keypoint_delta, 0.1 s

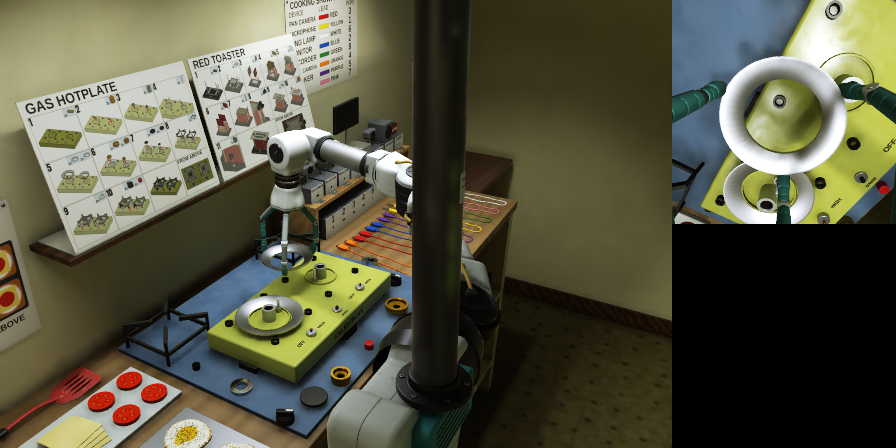R -132 769 1374, -5 100 3, 85 5 -52, 126, tips 0 -73 200, 59 34 199, -59 33 200. Base. Camera 914, 0 44 90, 100 1 0

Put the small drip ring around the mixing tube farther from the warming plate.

R563512520514502491489498507t500504500i493496501m507497501 B500500500
